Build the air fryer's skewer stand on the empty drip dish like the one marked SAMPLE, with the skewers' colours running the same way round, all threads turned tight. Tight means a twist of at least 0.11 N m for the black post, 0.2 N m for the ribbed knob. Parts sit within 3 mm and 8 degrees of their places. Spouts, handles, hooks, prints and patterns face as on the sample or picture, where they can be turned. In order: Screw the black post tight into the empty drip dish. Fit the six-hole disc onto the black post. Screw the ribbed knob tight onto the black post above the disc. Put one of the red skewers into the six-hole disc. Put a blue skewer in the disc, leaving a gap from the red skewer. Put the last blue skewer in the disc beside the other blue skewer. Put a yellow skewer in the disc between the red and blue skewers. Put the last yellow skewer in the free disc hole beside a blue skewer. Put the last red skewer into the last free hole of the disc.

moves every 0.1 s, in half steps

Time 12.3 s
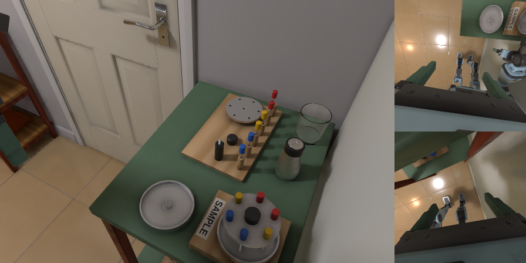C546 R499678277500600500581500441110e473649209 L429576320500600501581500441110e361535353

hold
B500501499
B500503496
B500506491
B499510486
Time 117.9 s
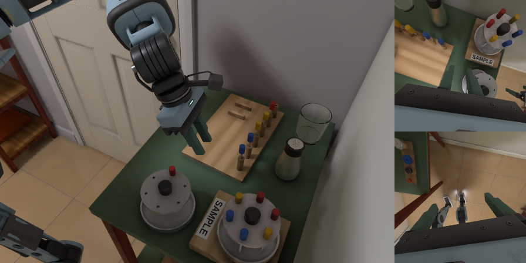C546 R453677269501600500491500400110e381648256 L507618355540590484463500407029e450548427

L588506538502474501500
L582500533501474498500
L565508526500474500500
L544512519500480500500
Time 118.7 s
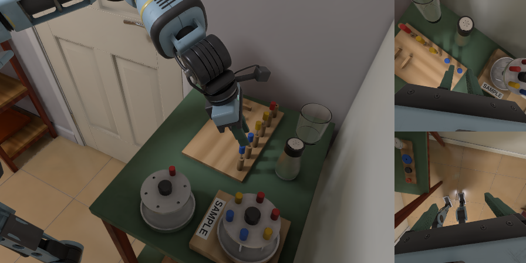C546 R452678269500600500491500400110e381648256 L528622363542591496488501401029e456552420

hold
L500506500
L500514500
L499528497498500499500
L499536497
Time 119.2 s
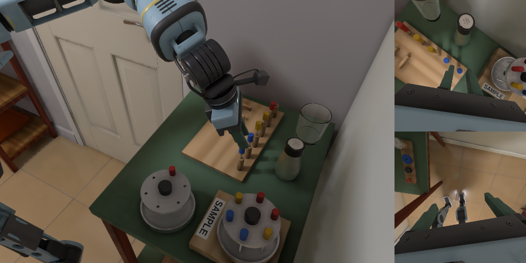C546 R452678269500600500491500400110e381648256 L528625363542591495488500401029e456553420

L499536497
L499528497e508508492
L500520500
L500512500
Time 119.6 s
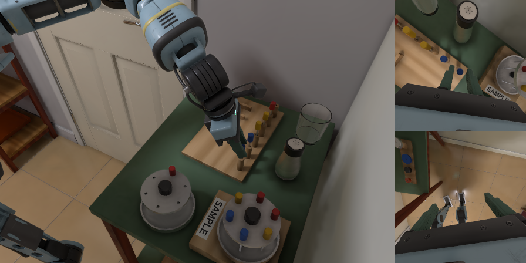C546 R452678269500600500491500400110e381649256 L528632363542591495488500401029e457556419

L500502500
L500504500
L500502500
L500500500500500500471
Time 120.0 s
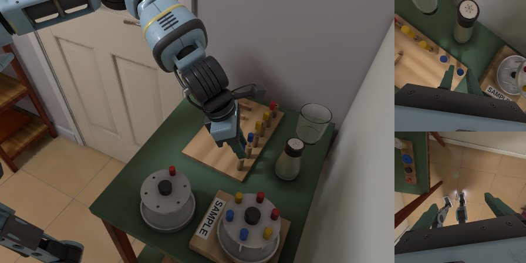C546 R452678269500600500491500400110e381649256 L528633363542591495488500401029e457556419

hold
hold
hold
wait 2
L500490500
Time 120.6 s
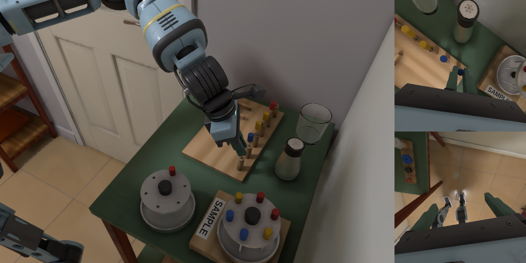C546 R452678269500600500491500400110e381649256 L528633363542591495488500401013e457556419

L500478500
L500462500
L500450500
L496446498500504500500
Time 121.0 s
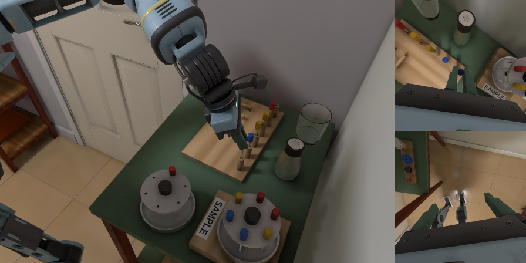C546 R452678269500600500491500400110e381649256 L528625363542590495488500401013e456553420

L490452493500510500500
L472460484500520500500
L451466473499530502500
L432470465500534500500e480478522
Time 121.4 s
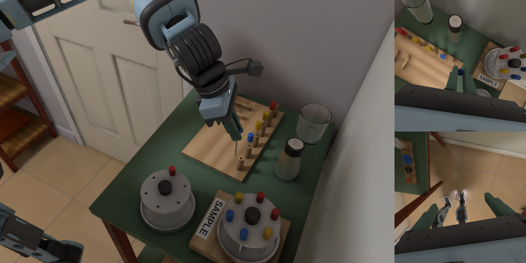C546 R452678269500600500491500400110e381649256 L522616359541591489474500403013e453549424

L420474457500532500500
L414478452500530500500
L409482453501530503500
L407482452501530503500
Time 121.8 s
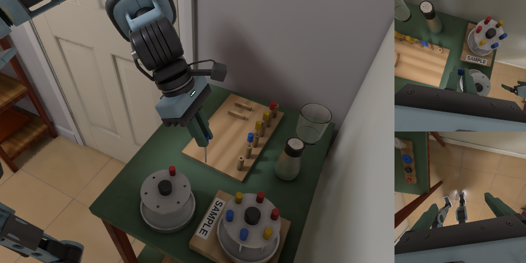C546 R452678269500600500491500400110e381649256 L503610349537591480452500412013e450545428

L409484453499528502500e492480503
L407488452500530500500
L411492453500532500500
L424498459499532502500
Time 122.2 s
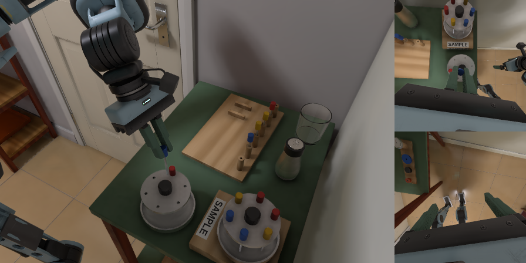C546 R452678269500600500491500400110e381649256 L483608339532590472433500426013e449542427

L440504468499528502500
L459510478499520502500
L481512490500514500500
L493508497
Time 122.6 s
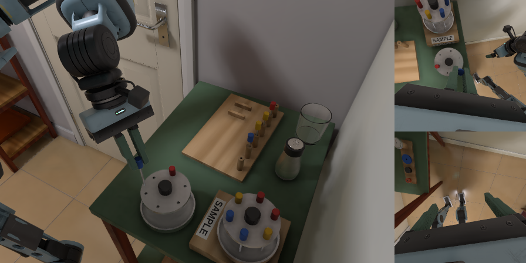C546 R452678269500600500491500400110e381649256 L474609334526591467422500438013e450543426

hold
hold
hold
L502510501
L502522501
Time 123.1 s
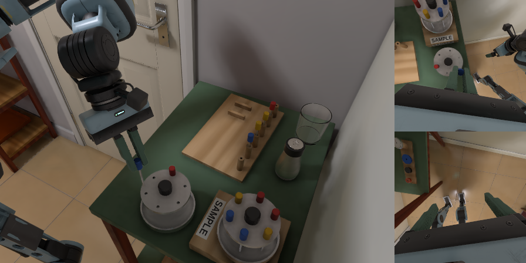C546 R452678269500600500491500400110e381649256 L474610334526591467422500438013e450544426

L500530500e506510496
L500530500501500503500e507508494
L500526500e507510494
L500528500500500500500e506512496
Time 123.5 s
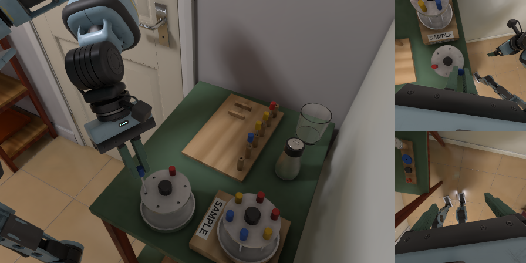C546 R452678269500600500491500400110e381649256 L474616334525591467422499438013e452546425

L500538500
L500548500
L500556500
L500554500
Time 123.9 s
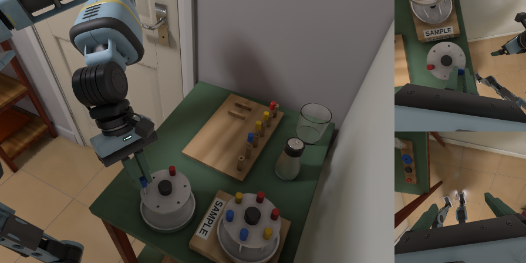C546 R452678269500600500491500400110e381649256 L474627334525591467422500438013e454552424

L498540499
L498524499
L500510500
hold
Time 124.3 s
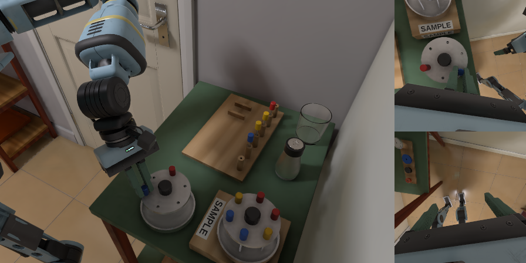C546 R452678269500600500491500400110e381649256 L474633334525591467422500438013e455556423

hold
L500500500500500500513
hold
hold
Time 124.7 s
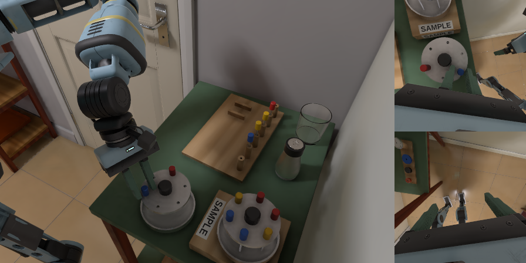C546 R452678269500600500491500400110e381649256 L474633334526591467422500438026e455556423

hold
hold
L499492502
L499480502
L500466500500498500500
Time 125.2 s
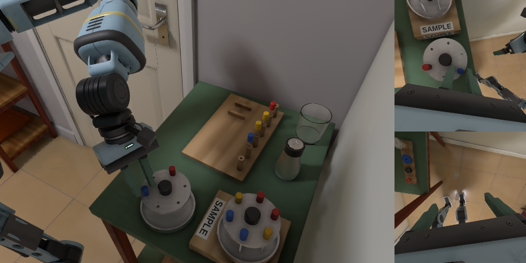C546 R452678269500600500491500400110e381649256 L473630334526591467422500438026e454555424

L506458502500494500503
L521462511500482500500e491474505
L539470525500470500500e490480509
L562478539500462500500e489486511
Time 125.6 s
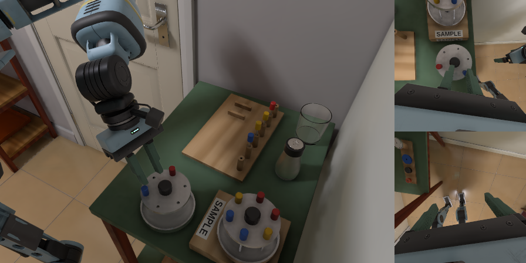C546 R452678269500600500491500400110e381649256 L479622338530591472433499426029e453550425

L581482550500458500500
L589486555500458500500
L590490558501460498500
L589494555501464498500
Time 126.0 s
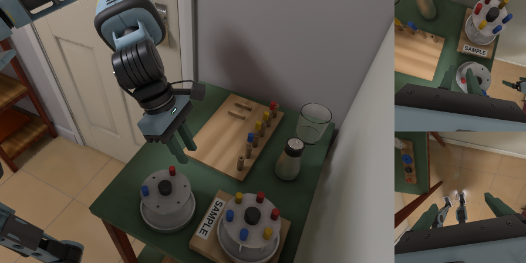C546 R452678269500600500491500400110e381649256 L499620350538591482459500409029e451549428

L591494556501468498500
L590496558500468500500e506500492
L589498557500466500500
L589500555501464498500
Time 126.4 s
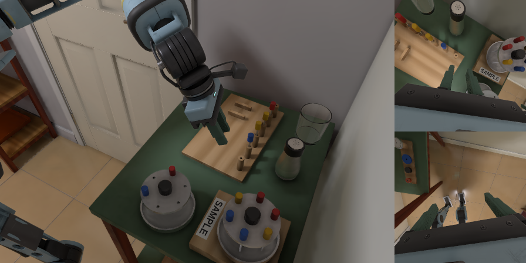C546 R452678269500600500491500400110e381649256 L519619363541591492483499401029e452550427

L586504554501462498500
L572508546501462498500
L554512536501466498500
L534514523500476500500
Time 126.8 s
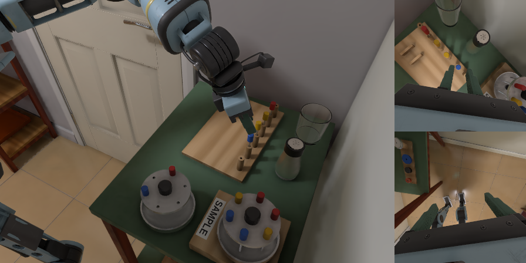C546 R452678269500600500491500400110e381649256 L533621372542591504509500400029e456552421

L517512512500484500500
L507508505
hold
L500500500
hold
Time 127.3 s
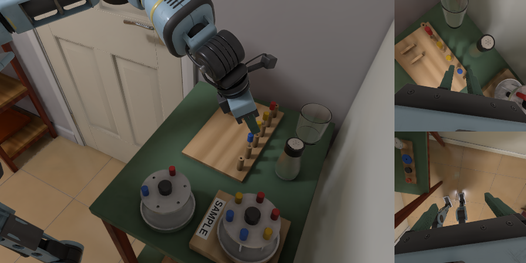C546 R452678269500600500491500400110e381649256 L534622373542591506514500401029e457553419

hold
L499506497
L499514497
L497526497501500498500
L499534497
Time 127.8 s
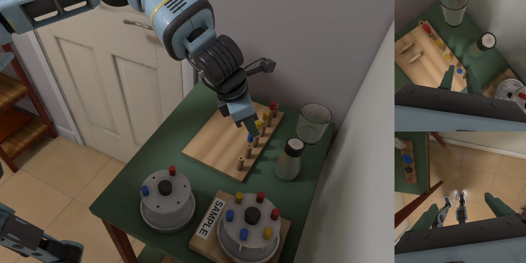C546 R452678269500600500491500400110e381649256 L534625373542590506514500401029e457555419

L499536497
L500530500e505506493
L500520500
L500512500
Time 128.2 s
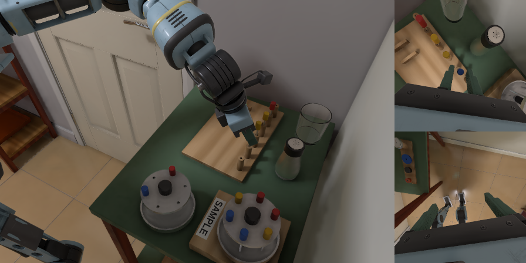C546 R452678269500600500491500400110e381649256 L534632373542590506514500401029e458557418

hold
hold
L500500500500500500472
hold
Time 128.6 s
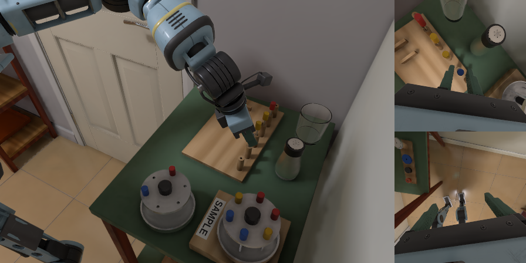C546 R452678269500600500491500400110e381649256 L534632372542590506514500401027e458557418

hold
hold
hold
hold
L498490499
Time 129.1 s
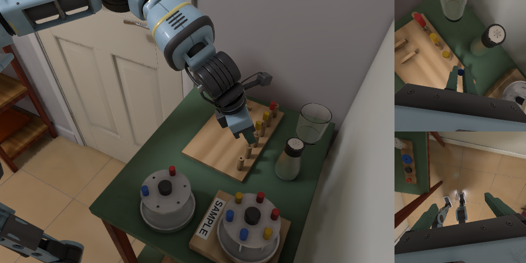C546 R452678269500600500491500400110e381649256 L534632373542590506514500401013e458557418

L498478499
L501456498
L501440498
L492428492500508500500
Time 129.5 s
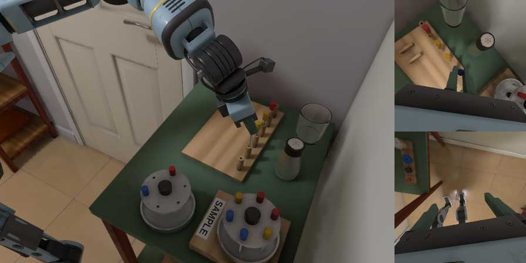C546 R452678269500600500491500400110e381649256 L534622372542590506513500401013e457553419

L481426483500518500500
L464436467500528500500
L445450451502534501500
L431466438502534501500
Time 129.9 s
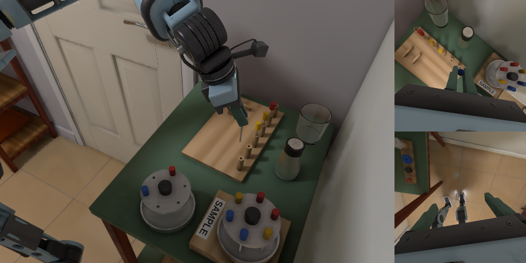C546 R452678269500600500491500400110e381649256 L524609363543590497492501400013e453547423

L421478431499534502500e489476506
L417486430499532502500
L416492427499530502500
L416498427500526500500
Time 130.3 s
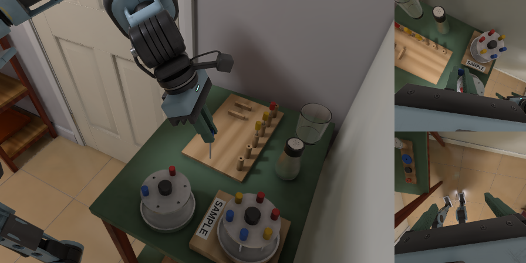C546 R452678269500600500491500400110e381649256 L506606348541590487469500405013e452543423

L418498428500524500500
L418502428499526502500
L418504428499528502500e514488467
L426510438500526500500e514490467
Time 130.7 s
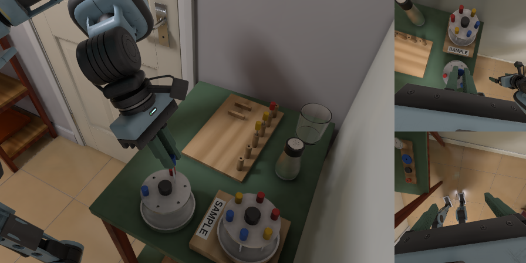C546 R452678269500600500491500400110e381649256 L488607332537590480451501413013e454541418

L442512452500524500500e513496471
L462516466499518502500
L481514483499512502500
L492510494
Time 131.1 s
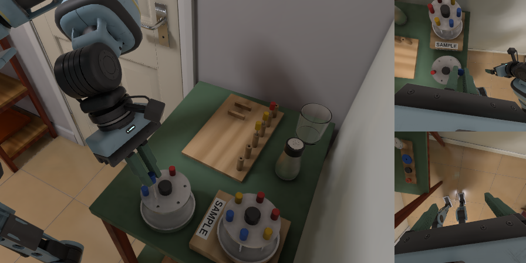C546 R452678269500600500491500400110e381649256 L481610326534591475441500419013e457541413

hold
hold
hold
L502510501
L502520501498500499500
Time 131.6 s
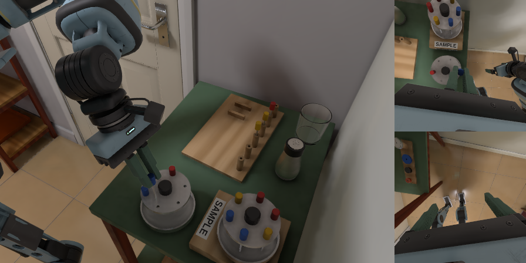C546 R452678269500600500491500400110e381649256 L481611326534591475441500420013e457542413

L502528501
L501530503
L500528500
L500528500
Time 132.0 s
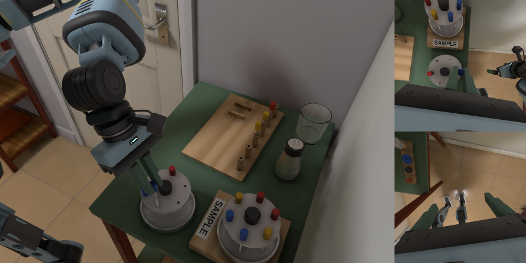C546 R452678269500600500491500400110e381649256 L481617326534590475441500420013e458545413

L500538500
L500550500
L500556500
L500552500
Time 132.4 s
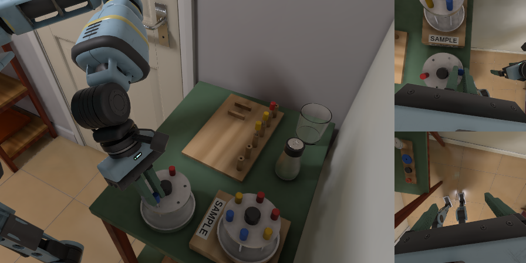C546 R452678269500600500491500400110e381649256 L481628326534591475441500420013e460552412

L500538500e506518496
L500522500e503508497
L500510500e502504496
hold
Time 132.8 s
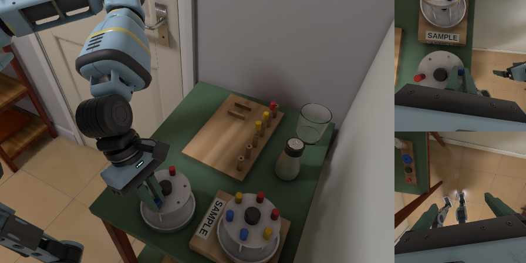C546 R452678269500600500491500400110e381649256 L481633326534590475441500420013e461555411

hold
hold
L500500500500500500513
hold
hold
